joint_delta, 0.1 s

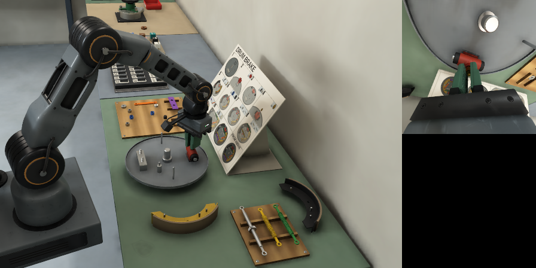R joints -7 27 102 0 51 166, 515 58 83, 0 0 -100, -37 93 0, 10. Torso joints 497. Base. Camera 35 -845 807, 40 72 -56, 89 -45 7

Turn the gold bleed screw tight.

R500500500497500502515 B500500500
